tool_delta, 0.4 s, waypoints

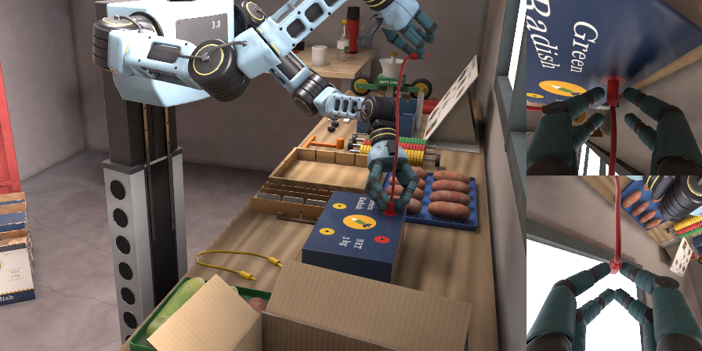R 311 169 1132, 67 67 33, -45 0 90, 9, tips 19 -11 131, 19 13 132, -19 6 130, -19 -6 130. L 279 493 1107, 5 70 -72, 99 3 10, 21, tips 19 18 131, 19 -19 131, -19 -21 130, -19 21 130. Base. Camera 635, 0 37 93, 100 0 0

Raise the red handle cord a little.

R500500500500500500491t500506498i502491497m500495498r500505498 L483499497500500500499t500500500i500501500m500501501r500499501 B500500500
